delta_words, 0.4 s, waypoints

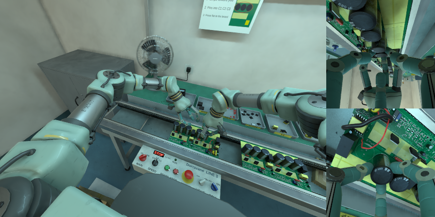R 254 554 402, -3 100 -1, -95 -3 32, 27, tips 0 -21 145, 20 13 146, -17 11 146. L 175 502 446, 59 73 -36, 15 34 93, 35, tips 0 26 147, 22 -13 146, -22 -13 147. Base. Head 22 42. Camera 671, 2 68 73, 100 -3 0

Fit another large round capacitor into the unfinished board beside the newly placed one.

R down 8 open 3t499534478i455474453m544478459 L right 0 open 1t500500500i500500500m500500500 B500500500 E500500
